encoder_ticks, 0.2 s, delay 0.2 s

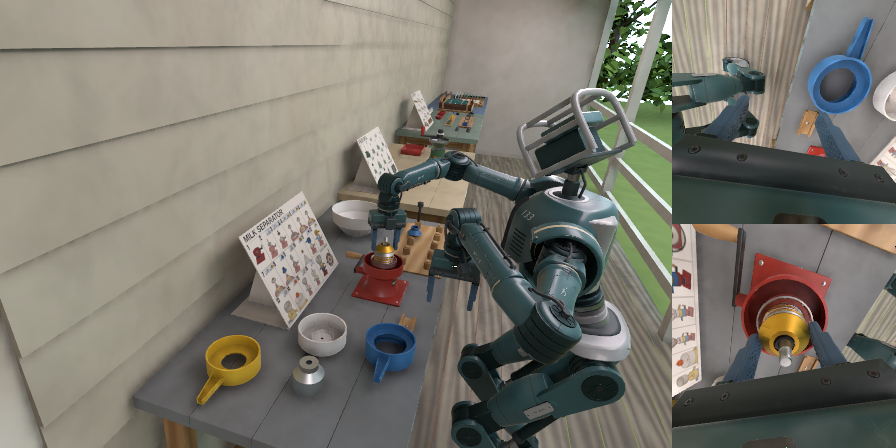R joints 104 7 -101 71 -74 86 121, 509 5 883, 0 0 -100, -86 -51 0, 61. L joints 96 84 -73 139 109 -104 -31, 273 302 921, 1 -1 -100, 100 2 1, 85. Torso joints 260. Base. Camera 245 1236 1497, 30 -86 -40, -94 -35 4
3232,2132,899,2858,1208,3030,3429,61,3143,3004,1223,3627,3283,861,1691,85,260,0,0,2048

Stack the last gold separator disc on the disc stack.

3224,2133,894,2862,1202,3020,3431,55,3143,3004,1223,3627,3283,861,1691,85,260,0,0,2048
